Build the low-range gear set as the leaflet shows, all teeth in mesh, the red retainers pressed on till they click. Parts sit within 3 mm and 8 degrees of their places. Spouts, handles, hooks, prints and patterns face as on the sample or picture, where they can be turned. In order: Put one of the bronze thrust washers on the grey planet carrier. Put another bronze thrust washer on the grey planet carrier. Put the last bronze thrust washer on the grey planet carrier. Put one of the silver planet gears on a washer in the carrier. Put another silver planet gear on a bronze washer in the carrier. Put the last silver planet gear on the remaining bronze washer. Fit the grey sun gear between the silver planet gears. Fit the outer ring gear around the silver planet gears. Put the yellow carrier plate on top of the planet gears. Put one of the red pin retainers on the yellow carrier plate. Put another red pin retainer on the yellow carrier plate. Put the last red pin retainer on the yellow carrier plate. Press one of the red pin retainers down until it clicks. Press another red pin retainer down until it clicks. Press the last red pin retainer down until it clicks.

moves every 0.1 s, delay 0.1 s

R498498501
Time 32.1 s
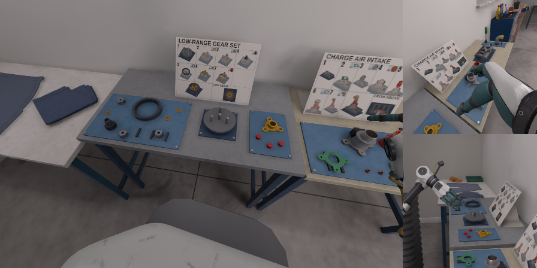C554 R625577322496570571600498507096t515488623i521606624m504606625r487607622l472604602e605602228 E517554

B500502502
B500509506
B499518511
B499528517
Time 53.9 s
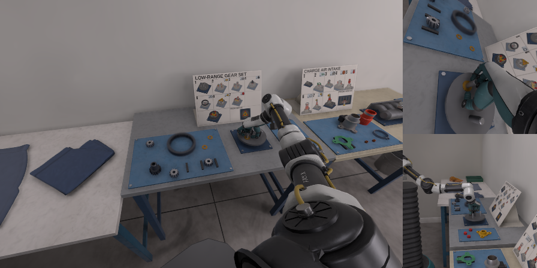C544 R560648403500600500405500531021t517522607i517571608m506544566r490542558l478541553e570589320 E467543

R489471496500507500500m500500505r500498504l501499504
R477473493500513500500r500498504
R461484490500520500500m500500502r500499503l500500502
R450497488500526500500
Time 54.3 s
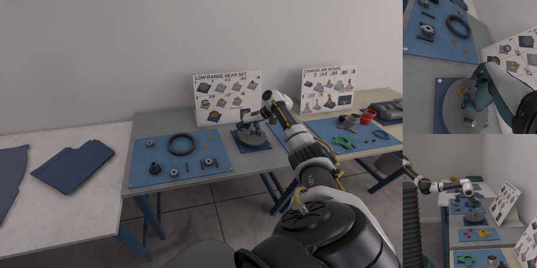C544 R554639402500600500409500541024t517520606i517574608m506543573r490540565l479539559e580589313 E467543

R441508487500530500500r500500501
R439512487500532500500
R438512488501532501500
R439512488501533501500
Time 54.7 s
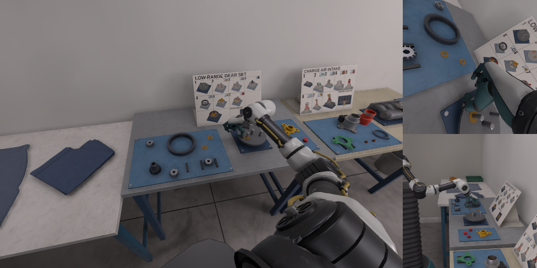C543 R533642397501600499431501572024t517520606i517574608m506544574r490540566l478539560e575603305 E467543

R443512489501531500500
R446512490500530500500
R454513491500525499500
R463514493500520499500
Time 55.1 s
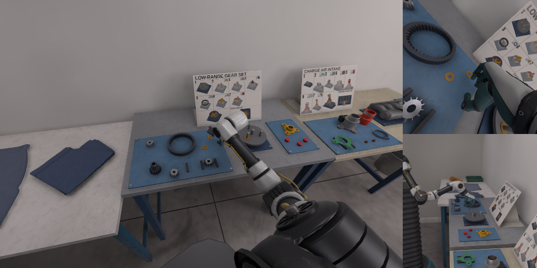C543 R515646394499600500460500592024t517520606i517574608m506544574r490540566l478539560e556617301 E467543

R477515495500513499500
R488515496500507499500
R497510498
hold
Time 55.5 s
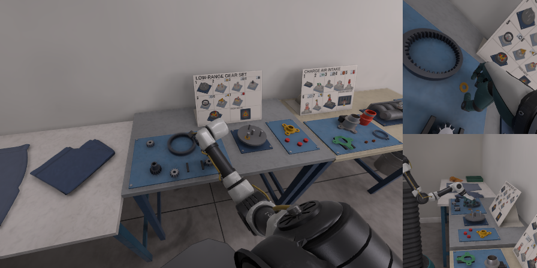C543 R505652392500600500479500598024t517520606i517574608m506544574r490540566l478539560e540623297 E467543

hold
R499498499
hold
R499499499
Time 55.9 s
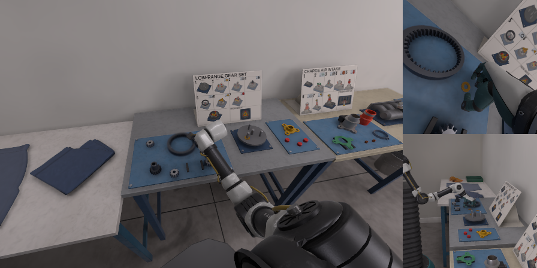C543 R505654392500600500479500598024t517520606i517574608m506544574r490540566l478539560e539624296 E467543

R500503499
R500507499
R500508499
R500507499
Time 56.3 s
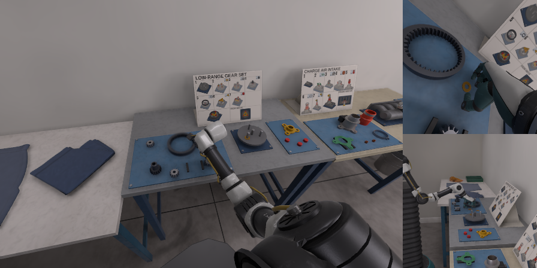C543 R504656392500600500479500598024t517520606i517574608m506544574r490540566l478539560e539624296 E467543

R500506499500501500500
R500505499
hold
hold
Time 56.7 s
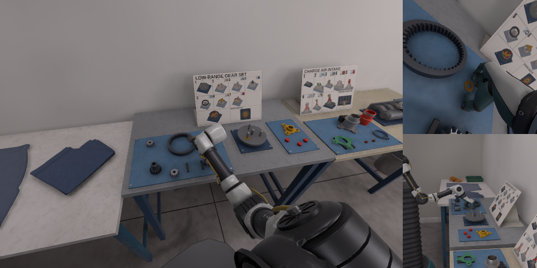C543 R505658392500600500480500598024t517520606i517573607m506544574r490540566l478539560e538624295 E467543

Rt500501500i500498500
Rt500504500i500496500
hold
Rt500504500i500496501
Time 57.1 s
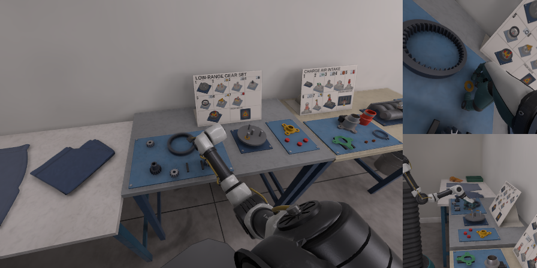C543 R505658392500600500480500598019t517523606i517570607m506544574r490540566l478539560e538624295 E467543

Rt500503500i500496501
Ri500496501
Rt501502500i501496500
Rt501503500i501496500
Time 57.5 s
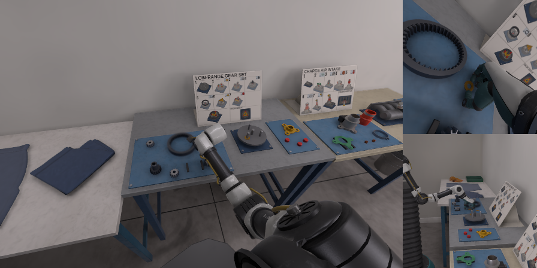C543 R505658392500600500480500598014t517526606i518566607m506544574r490540566l478539560e538624295 E467543

Ri500496500
Rt500501500i500499500
Rt500503499i500497499m500500497r500500497l501500498
R500499498
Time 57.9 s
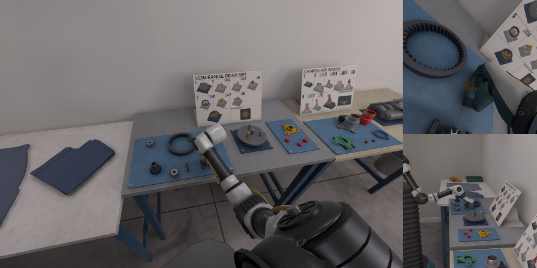C543 R505658392500600500480500598013t517527607i518565607m506544573r490540565l479539559e538624295 E467543

R500496498t500504499i500495499m500500497r500500497l501500497
R500492499i501495499m500500497r500500497
R500489499t500503498m500500497r500500497l500500498
R499486500t500502499i500497499m500500497r500500497l500500498
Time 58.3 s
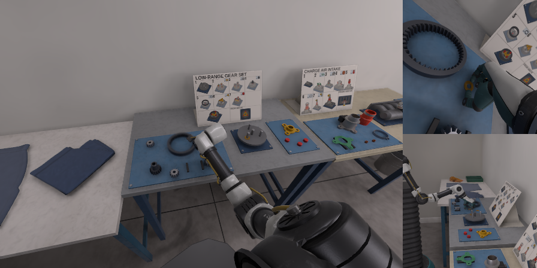C543 R505656392500600500480500598012t517527607i518565608m506544569r490540561l479539556e539624295 E467543

R499485499r500501498l500501498
R499487499
Rr500501500l500501500
Rm500500501
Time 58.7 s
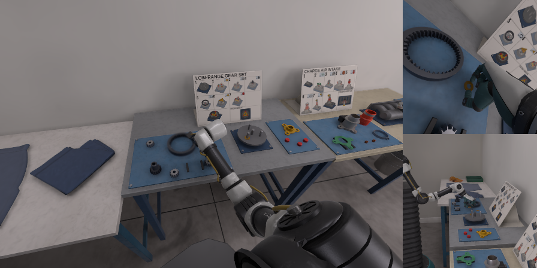C543 R505652392500600500480500598012t517527607i517565608m506544567r490541559l479540554e539623296 E467543

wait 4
R500499500
hold
hold
hold
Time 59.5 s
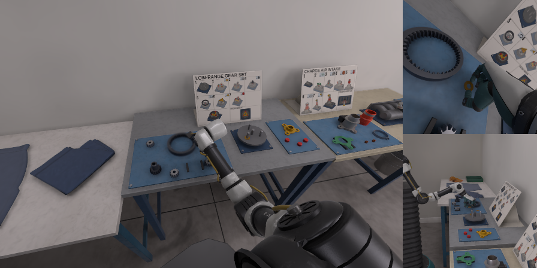C543 R505653392500600500480500598012t517527607i517565608m506544568r490541560l478540554e539623297 E467543

R507488500501501500500
R516479501501504500500
R532474504500508500500t501503499i501496499r500500501
R544476506499511500500
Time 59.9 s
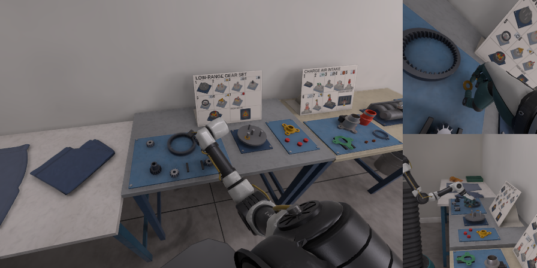C543 R507650393500600500481500598012t517527607i517564608m506544568r490541560l478540554e541623297 E467543

R554479508500514500500
R557481509500515500500
R559483508500515500500
R559484509500515500500
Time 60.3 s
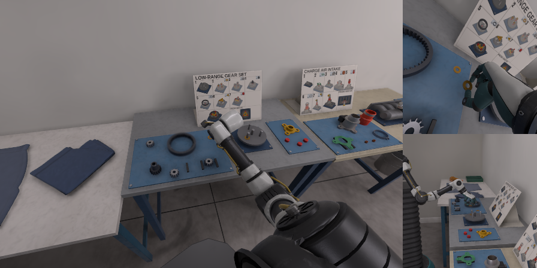C543 R528641397500600500500500600011t518527607i518564609m506544568r490541561l478540554e562615301 E467543

R559484509500515500500
R559484509500515500500
R558484509500515499500
R559485509500515499500
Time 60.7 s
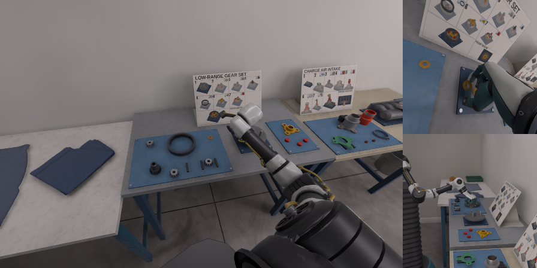C543 R547637400499600500517500599011t518527607i518564609m506544568r490541561l478540554e576605303 E467543

R556487508500515499500
R553492508501514500500
R543501506501511500500
R533509504500509500500
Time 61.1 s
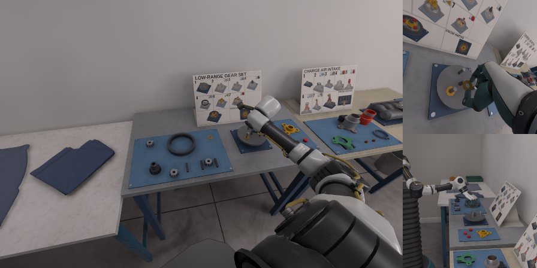C543 R569633403500600500536500593011t518527607i518564609m506544568r490541561l478540554e588592304 E467543

R518511502
R507509501
R500506499
R499504498
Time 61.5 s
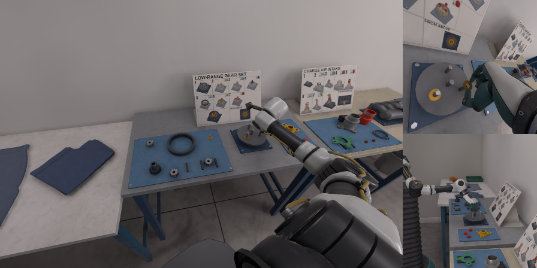C544 R578637405500600500543501590011t518527607i518564609m506544568r490541561l478540554e589591304 E467543

R499501499
R500500499
hold
R499500499
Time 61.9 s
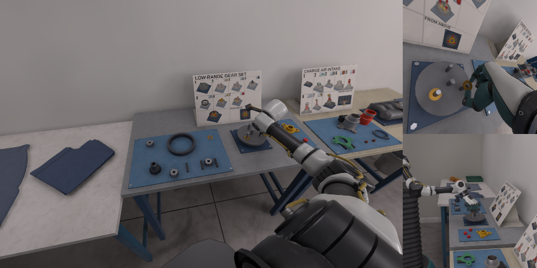C543 R578638405500600500543500590011t518527607i518564609m506544568r490541561l478540554e588592303 E467543

hold
hold
hold
R501497498503501500500
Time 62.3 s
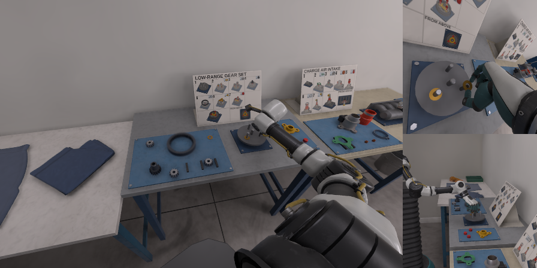C544 R578639405500600500543500590011t518527607i518564609m506544568r490541561l478540554e588592303 E467543

R501498497504501501500
R501498497504500501500
R500499498
hold
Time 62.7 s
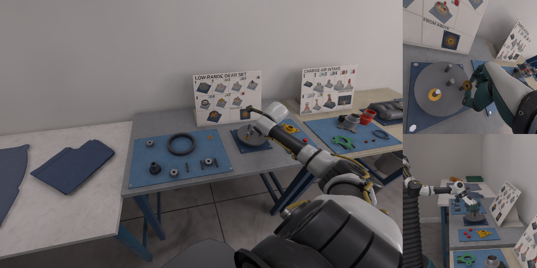C543 R578639405499600504543497590011t518527607i518564609m506544568r490541561l478540554e591590302 E467543

hold
R500498499
R500498498501500500500
R500499498
R500500498
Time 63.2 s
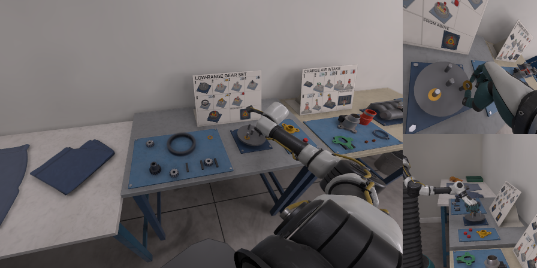C544 R578639404499600505543496590011t518527607i518564609m506544568r490541561l478540554e592589301 E467543

R500501499
R499502499
R499503499
R499504499
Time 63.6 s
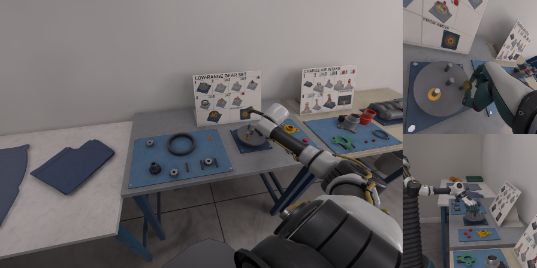C543 R579640404499600505543496590011t518527607i518564609m506544568r490541561l478540554e591590301 E467543

R499507499
R499511499
R499513499
R499513499
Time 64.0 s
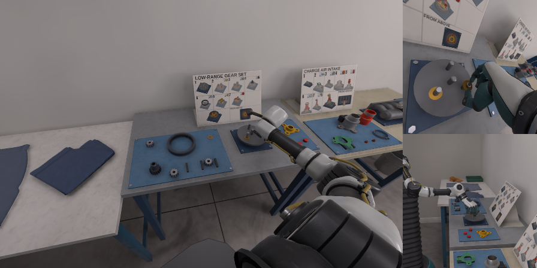C543 R579643405499600505543496590011t518527607i518564609m506544568r490541561l478540554e589594300 E467543

R499512499
R499509499
R499505499
hold
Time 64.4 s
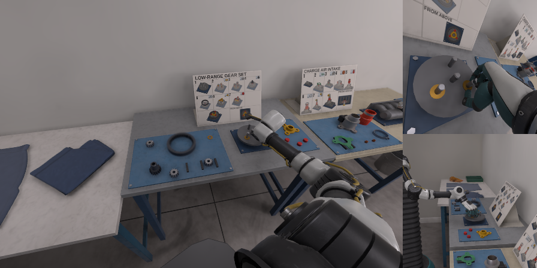C544 R578648404499600505543496590011t518527607i518564609m506544568r490541561l478540554e587597300 E467543

hold
hold
R500497499t499502499i500497499
Rt500501500i500499500
Rt500499500i500501500
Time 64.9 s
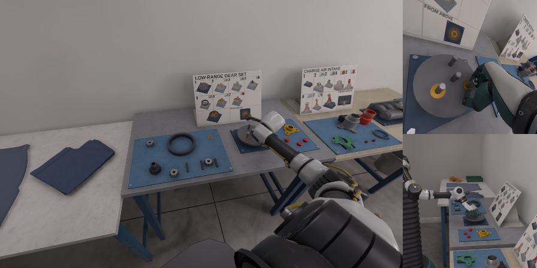C543 R578649404499600505543496590011t518527607i518564609m506544568r490541561l478540554e587597300 E467543

R499497499t500496500i500503500
Rt499493500i499508500m500500501
R499495499t499493500i499509499m500500503r500500502l500499502
R499486499t499496499m500500504r500499503l500499504
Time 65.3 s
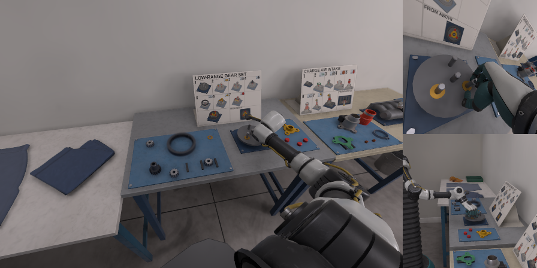C543 R579648405499600505543496590017t517523607i517568609m506544568r490541561l478540554e587597300 E467543

R498474499m500500504r500499504
R489464500m500500503r500500502
R477463501r500500502l501500501
R459475502499500500500
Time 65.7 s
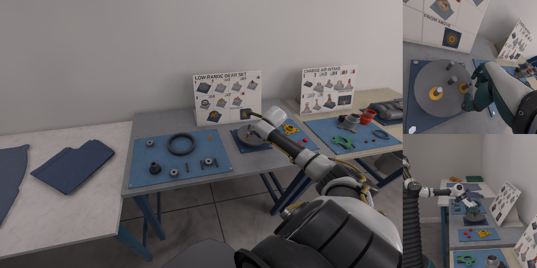C543 R576639405499600505543496590024t516519606i517574608m506543573r490540565l478539558e590591302 E467543

R447491504498500499500l500500501
R438506505
R436511506
R437513505499500500500
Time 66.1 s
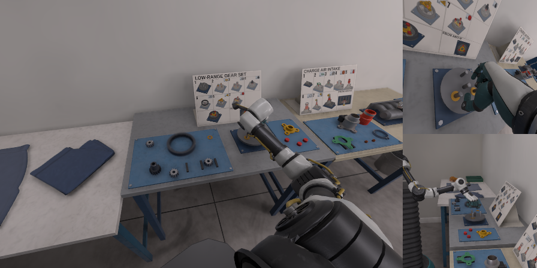C544 R557636406499600503543497590024t516519606i517574608m506543574r491540566l478539559e568607307 E467543

R438512504499500500500
R439512504498500500500
R439513504
R442514504499500499500
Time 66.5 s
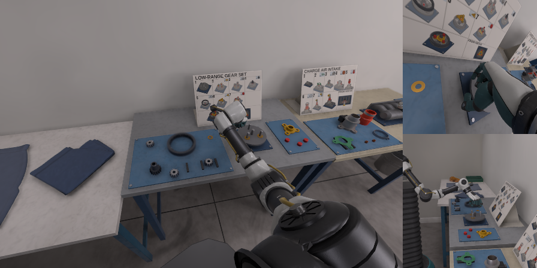C544 R534642408499600501543499590024t516519606i517574608m506543574r491540566l478539559e543614310 E467543

R447516503
R457517502
R468519501500500500500
R481517500
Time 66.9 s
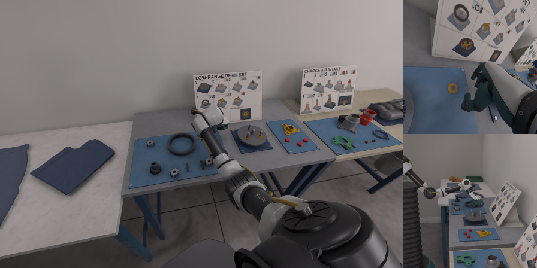C544 R518647410500600500543500590024t516519606i517574608m506543574r491540566l478539559e529614310 E467543

R492515499
R498508499
hold
hold
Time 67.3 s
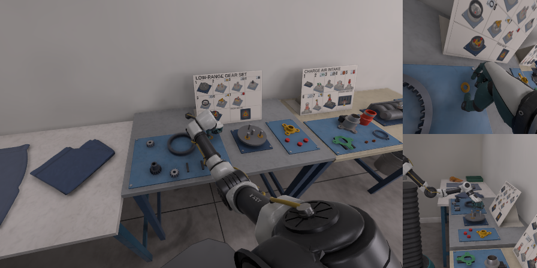C544 R513654410500600500543500590024t516519606i517574608m506543574r491540566l478539559e524614310 E467543

hold
R500499499
R500501499
hold
hold
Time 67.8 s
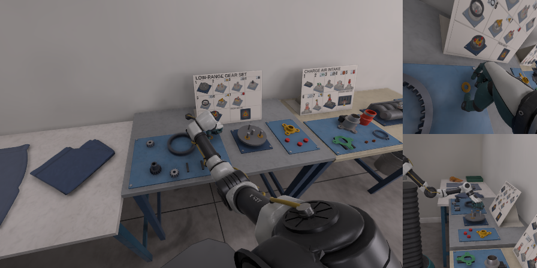C544 R513655410500600500543500590024t516519606i517574608m506543574r491540566l478539559e524614310 E467543

hold
R499502499
R499505499
R499506499
R500505499
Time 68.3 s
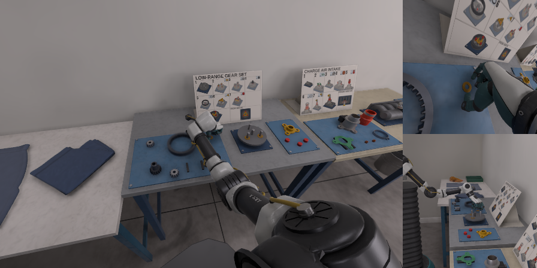C544 R513656410500600500543500590024t516519606i517574608m506543574r491540566l478539559e524614310 E467543

R500505499
R500504498
R499502498
hold
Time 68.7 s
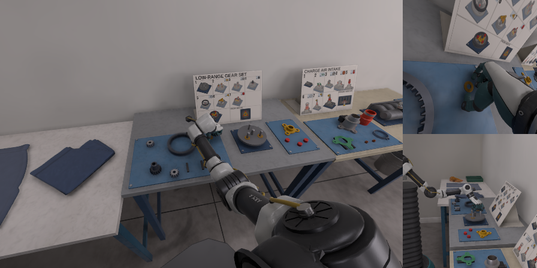C543 R513658410500600501543499590024t516519606i517574607m506543574r491540566l478539559e524614310 E467543

hold
Rt501504500i500496501
hold
Ri500496501
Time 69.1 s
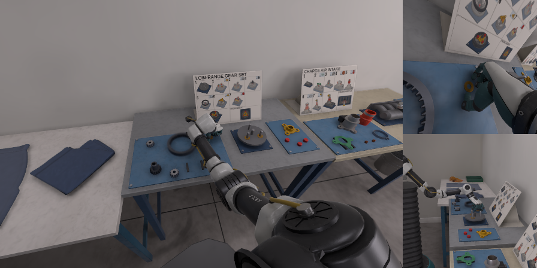C543 R513658411500600501543499590021t517521606i517572607m506543574r491540566l478539559e524614310 E467543

Ri500496501
Rt500503501i500496501
Ri500496501
Rt500503500i500496500
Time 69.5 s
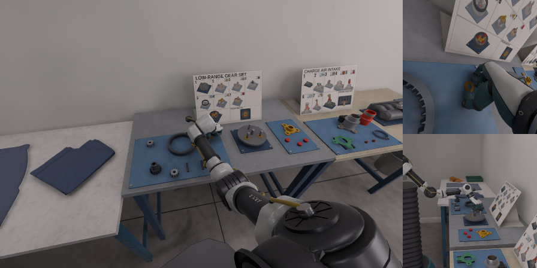C543 R512658411500600501543499590016t517524606i517567607m506543574r491540566l478539559e524614310 E467543

Rt501503500i501495500
Rt501503500i501495500
Rt500499500i500499500
Rt500503499i500498499m500500498r500500499l501500499
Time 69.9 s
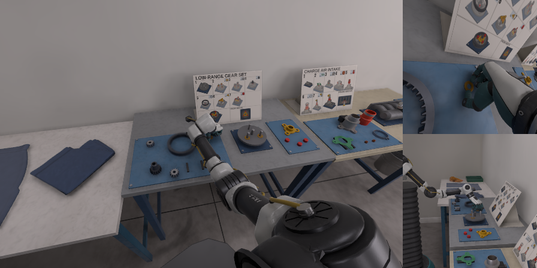C543 R512658411500600501543499590013t517526607i518564608m506543574r491540566l478539559e524614310 E467543

Rm500500497r500500497l501500497
R500501498t500504499i500496499m500500497
R500498498m500500497r500500497l500500497
R500495499m500500497r499500497
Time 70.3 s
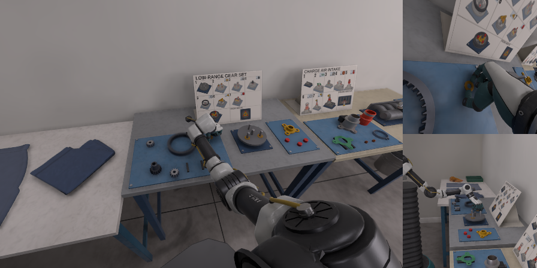C543 R512658411500600501543500590012t517527607i518565607m506544571r491540563l479539557e524614310 E467543

R500492499m500500497l500500498
R500488499t501502499i501496499m500500497r500500497l500501498
R500485498t500501499i500497499m500501498r500501498
R500485498r500502499
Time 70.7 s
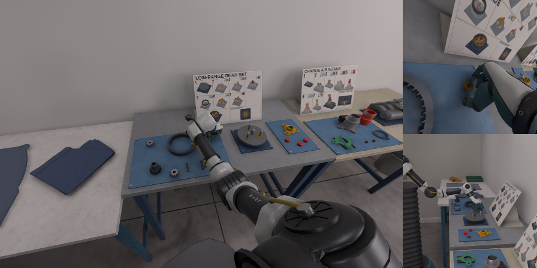C544 R512655410500600500543500590012t517527607i518565608m506544566r490540559l478540554e524614310 E467543

R500489498m500500501r500501501
Rl500500501
hold
hold
